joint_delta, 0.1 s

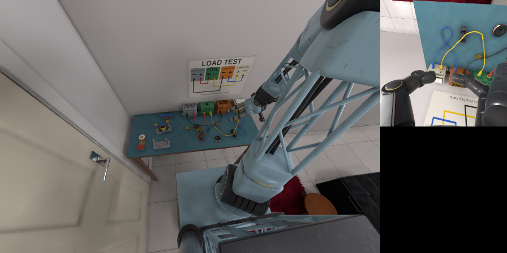R joints 29 11 -4 138 25 9 -146, 500 -260 1015, 34 -15 -93, 3 99 -15, 31, tips 0 -28 157, 30 122 159, 0 26 160, -30 125 156. Torso joints 522. Camera 11 196 1666, 55 -9 -83, -15 -99 0

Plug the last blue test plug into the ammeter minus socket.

R462491469511473487536500t500499501i500504496m500500500r500500500
